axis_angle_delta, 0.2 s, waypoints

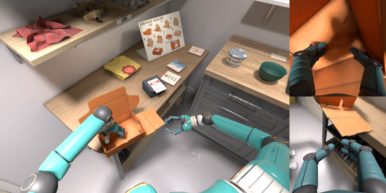R 427 -343 777, 51 72 -48, 86 -40 31, 16, tips 0 -17 145, 12 15 146, -12 16 146. L 515 -46 821, 9 -8 -99, 55 84 -2, 65, tips 0 43 146, 12 -38 147, -12 -41 147. Base. Camera 105 20 1582, 55 -35 -76, -52 -86 2

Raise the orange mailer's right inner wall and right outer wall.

right position: 0.9 2.4 -1.3; rotation: -0.80 0.21 -0.56 0.2; gripper: 1.6; thumb: 0.0 0.0 0.1; index: 0.0 0.1 0.1; middle: 0.0 0.0 0.0
left position: 0.0 0.0 -1.3; rotation: 0.52 -0.30 0.80 0.6; gripper: 8.1; thumb: 0.0 0.6 0.0; index: 0.0 -2.0 0.1; middle: 0.0 0.0 0.0
base: 0.0 0.0 0.0
